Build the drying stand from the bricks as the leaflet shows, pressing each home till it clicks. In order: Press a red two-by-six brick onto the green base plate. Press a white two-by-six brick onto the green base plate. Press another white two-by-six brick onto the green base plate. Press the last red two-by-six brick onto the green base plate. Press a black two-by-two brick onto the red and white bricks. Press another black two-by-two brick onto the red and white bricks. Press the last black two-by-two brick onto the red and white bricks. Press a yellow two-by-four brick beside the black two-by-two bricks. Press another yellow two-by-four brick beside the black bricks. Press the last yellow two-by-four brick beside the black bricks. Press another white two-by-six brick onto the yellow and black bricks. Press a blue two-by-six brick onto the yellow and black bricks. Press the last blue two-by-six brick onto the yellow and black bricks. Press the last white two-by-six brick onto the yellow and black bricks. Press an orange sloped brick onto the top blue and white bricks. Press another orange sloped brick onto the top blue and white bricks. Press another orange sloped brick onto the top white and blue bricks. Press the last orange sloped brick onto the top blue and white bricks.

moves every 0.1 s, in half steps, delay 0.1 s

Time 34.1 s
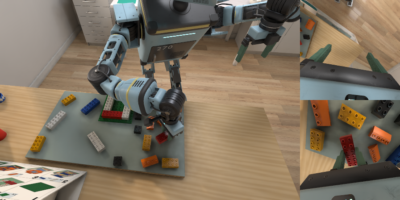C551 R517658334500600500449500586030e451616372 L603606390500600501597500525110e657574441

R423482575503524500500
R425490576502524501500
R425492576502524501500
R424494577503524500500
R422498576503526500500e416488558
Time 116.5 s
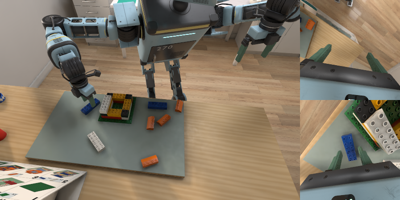C551 R426658375500600500581500441049e387598442 L603606390500600501597500525110e657574441

R497528498
R498530499
R500524500
R500516500
R500508500
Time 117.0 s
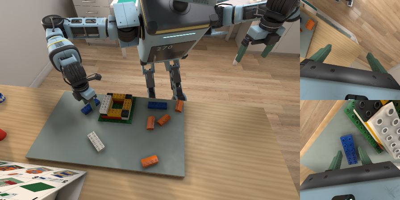C551 R426663374500600500581500441049e387598441 L603606390500600501597500525110e657574441

hold
hold
R500500500500500500471
hold
hold
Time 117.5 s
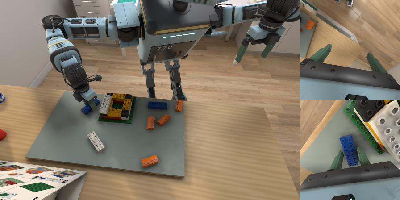C551 R426665374500600500581500441043e387599441 L603606390500600501597500525110e657574441

hold
hold
hold
R501476498
R503452500500496500500
R508446503500478500500
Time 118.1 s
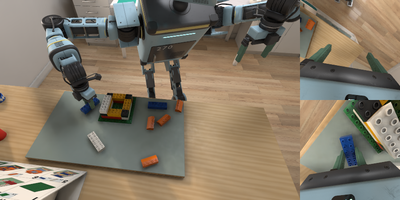C551 R426661374500600500581500441030e388598441 L603606390500600501597500525110e657574441

R515454507500456500500
R522460507500442500500
R528464507500434500500
R531470509500432500500
R534474512500432500500e502510484
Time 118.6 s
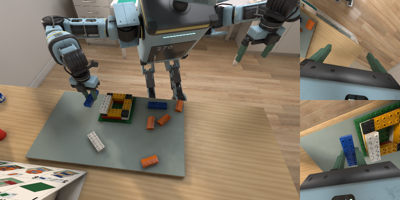C551 R431649376501600500599499486030e388598441 L603606390500600501597500525110e657574441

R537476514500432500500e503516480
R539478513502432501500e503512477
R540482514502432501500
R543486513500432500500
R543488513500432500500
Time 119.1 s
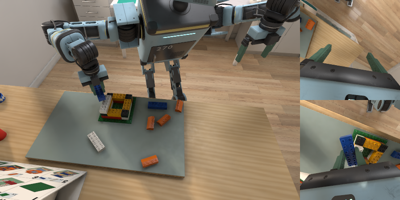C551 R442643380500600500587500549030e388601435 L603606390500600501597500525110e657574441

R542492515500432500500
R543496516501434498500
R544502515501434498500
R540512514500432500500
R533520510500436500500
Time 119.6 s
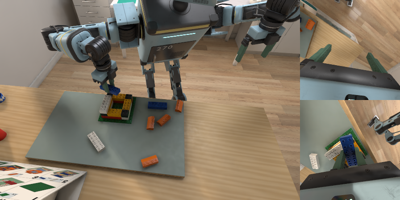C551 R454643384500600500540499592030e391603427 L603606390500600501597500525110e657574441

R518520506500454500500
R506516502500474500500
R502508501500488500500
R500504500
hold
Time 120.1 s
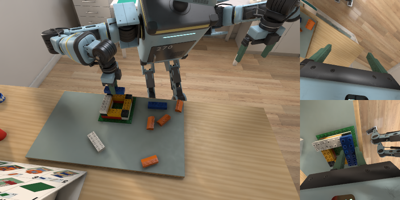C551 R457646385500600500510500600030e392604423 L603606390500600501597500525110e657574441

R500500500500500500500
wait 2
R500512500
R500524500
R498526499
R500522497
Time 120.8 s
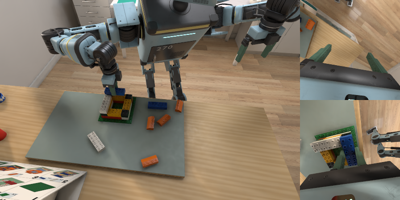C551 R457649385500600501510499600030e392605424 L603606390500600501597500525110e657574441

R500516497
R500510500
R500510500
R500516500
R499520502
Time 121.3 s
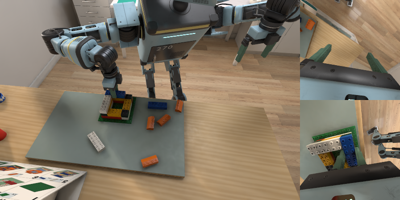C551 R457653384500600500510500600030e391605424 L603606390500600501597500525110e657574441

R499524502
R499526502
R499530502
R499532502
R499530502
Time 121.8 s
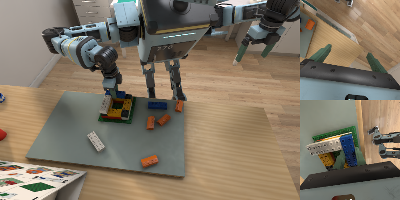C551 R457654384500600499510501600030e391605425 L604606391500600501597500525110e657574441

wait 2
R499530502
hold
R499528502
R499516502
R499504502
R500500500
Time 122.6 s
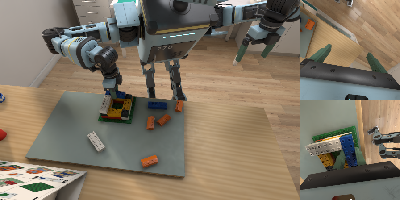C551 R457654384500600499510501600030e391605425 L603606391500600501597500525110e657574441

R500500500503498500511
hold
R500500500502500501500
hold
hold
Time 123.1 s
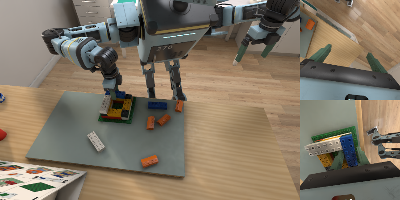C551 R457654385500600501509499600041e391605424 L603606390500600501597500525110e657574441

hold
R503476500
R514456498500500500503
R549462493e528514435
R588482485e552526396
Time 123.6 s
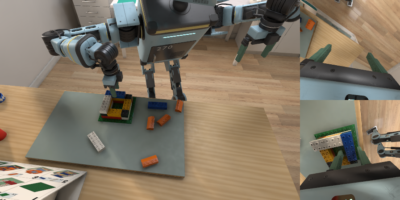C551 R458649384500600501509499600044e392605422 L603606391500600501597500525110e657574441

R606498482
R608508483500500500503
R606514485
R606518485498498499500e592522415
R606524485e590504428
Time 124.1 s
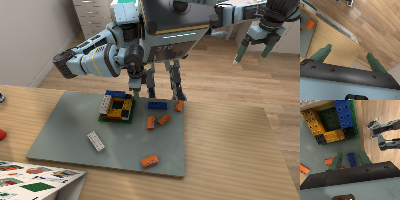C551 R488649379500600501509499600047e412613393 L603606390500600501597500525110e657574441

R599530484e587502441
R576532488
R552532492498500499503
R527524495
R508514499501498498500
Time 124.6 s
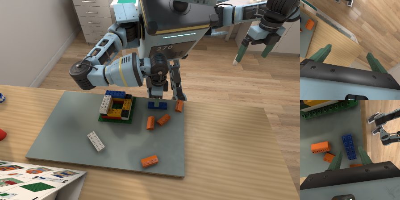C551 R509657376500600500508500600050e433616378 L603606390500600501597500525110e657574441

R502506501
R500502500
hold
hold
R498514499
R496528499
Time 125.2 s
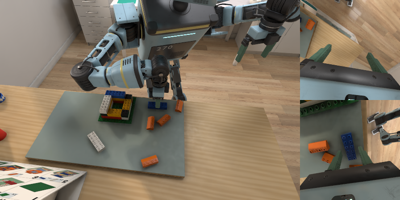C551 R510658376500600501508499600050e434618378 L603606390500600501597500525110e657574441

R497530500
R500524500
R500516500
R500510500
hold
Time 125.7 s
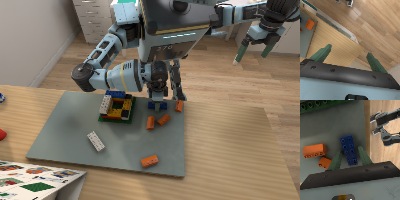C551 R509665376500600501508499600050e433621379 L603606390500600501597500525110e657574441

hold
R500500500500500500470
hold
hold
hold
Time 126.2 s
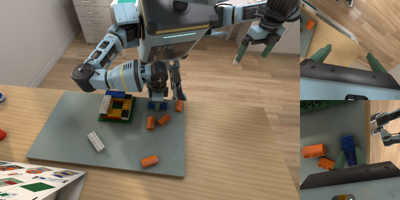C551 R509665376500600501508499600031e433621379 L603606390500600501597500525110e657574441

hold
hold
R494476498
R484454495
R458448485
R431454474500502500500
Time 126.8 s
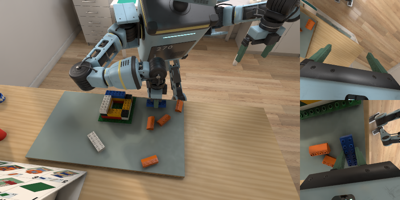C551 R507659375500600501507499600030e432619380 L603606390500600501597500525110e657574441

R417460470
R412464469e430470547
R412468469
R411472468499502502500
R409478467
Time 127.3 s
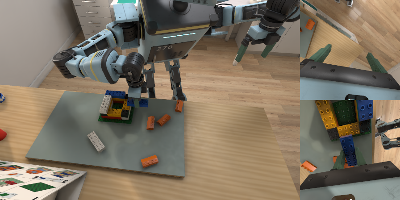C551 R483648367501600501508499600030e414611391 L603606390500600501597500525110e657574441

R412482469
R426490475
R445498482500502500500
R470506489
R489510494
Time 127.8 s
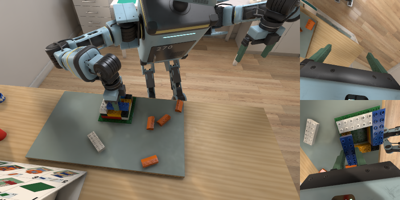C551 R464645360501600500510499600030e403609403 L603606390500600501597500525110e657574441

R498508499
R500504500
hold
hold
hold
R502510501
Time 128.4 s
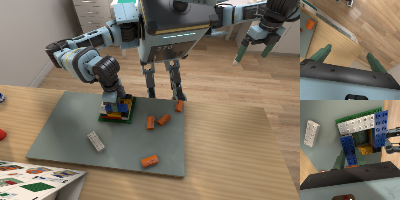C551 R463647360501600500510499600030e402609404 L603606390500600501597500525110e657574441

R502520501501498498500
R497524500
R496522499
R497516500
R500510500
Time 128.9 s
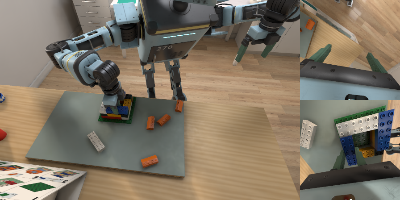C551 R463651360502600501509499600030e401610405 L603606390500600501597500525110e657574441

R500512500
R500518500
R499522502
R499526502
R499528502
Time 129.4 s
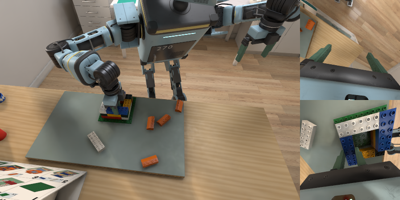C551 R463652360501600500510500600030e401610406 L603606391500600501597500525110e657574441

R499530502
R499530502
R499534502
hold
hold
R499518502
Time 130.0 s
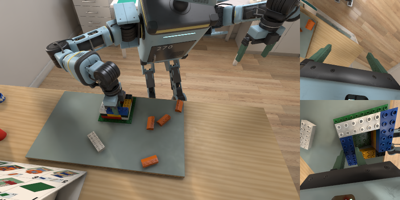C551 R463653360502600500510500600030e401611406 L604606391500600501597500525110e657574441

R499506502
R499502502
R499500502503500500511
hold
hold
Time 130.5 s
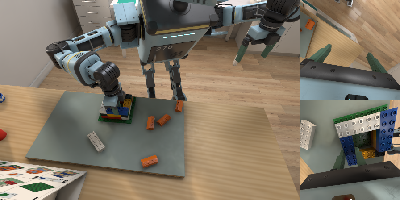C551 R463653360502600500509500600030e401611406 L603606390500600501597500525110e657574441

hold
hold
hold
R501474498
R496452492500502500503e503482492
R477460461499518502500
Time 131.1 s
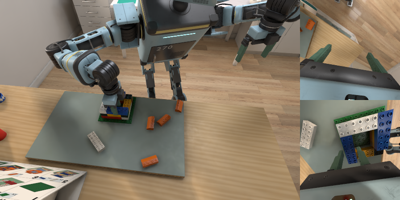C551 R463649360502600501510499600042e401610405 L603606390500600501597500525110e657574441

R457478428499534502503
R448504414500542500500
R447524412500548500500
R448538414499550502500
R452544419499550502500
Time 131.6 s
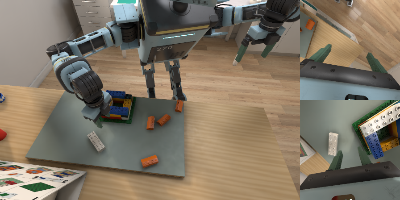C551 R451648340502600501544498590047e404609401 L603606390500600501597500525110e657575441

R462542435499550502500
R472536455499548502503
R484526475499534502500
R493516489499518502500
hold
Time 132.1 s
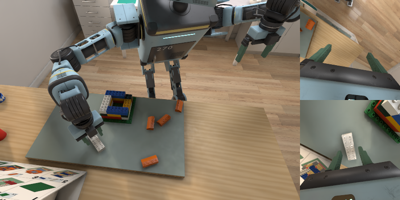C551 R443657327501600501575498566050e409613396 L603606390500600501597500525110e657575441

hold
R500500500500500500500
hold
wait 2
R502514501
R503528502
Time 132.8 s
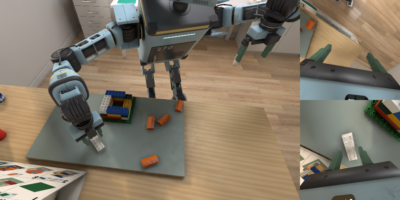C551 R443658327501600500576499565050e409613396 L603606390500600501597500525110e657575441

R500532503
R500524500
R500516500
R500508500
R500504500
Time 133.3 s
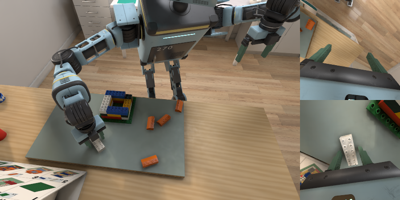C551 R443665327501600501576499565050e409615396 L603606390500600501597500525110e657575441

hold
hold
R500500500500500500470
hold
hold
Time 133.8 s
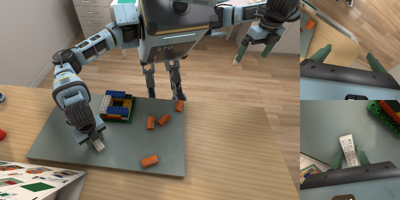C551 R443665327501600501576499565042e409615396 L603606390500600501597500525110e657575441

hold
hold
hold
R502474501e499486502
R505448507500502500500e498476499
R517434526500512500500
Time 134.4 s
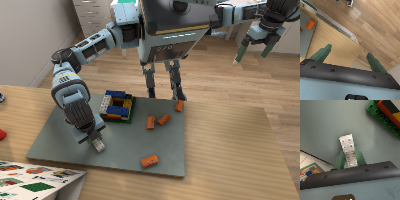C551 R443661327501600500576499565030e409614396 L603606390500600501597500524110e657574441

R532436550500522500500
R541442568501530498500
R546456577501534498500
R551466584501534498500
R553474585503534500500
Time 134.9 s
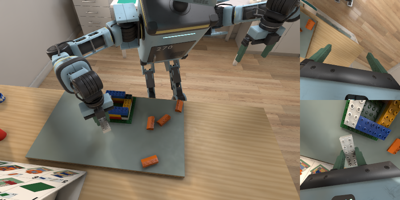C551 R452647341501600500588499547030e405609401 L603606390500600501597500525110e657574441

R554480586503534500500
R554486586501534498500
R553494588501536498500
R552502586501536498500e499492502
R542514569501534498500
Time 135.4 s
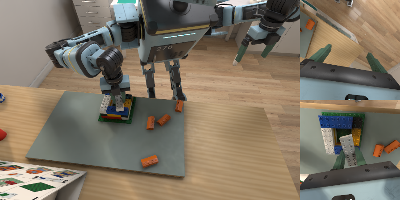C551 R468642367500600500599500513030e402608403 L603606390500600501597500525110e657574441

R528520548503532500500
R516520525503524500500
R507516508500514500500
R502510501500506500500
R500504500
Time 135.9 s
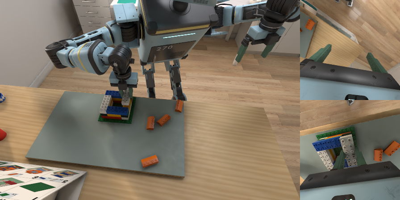C551 R473647376500600500600500491030e403608403 L603606390500600501597500525110e657574441

hold
hold
R498508499500502500500
R498514499
R500518500
R500520500
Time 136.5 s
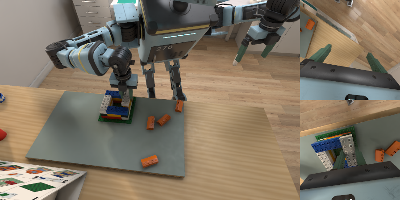C551 R473648376500600501600500490030e403609403 L603606390500600501597500525110e657574441

R497520498
R495516496
R497510498
R500508500
R500512500
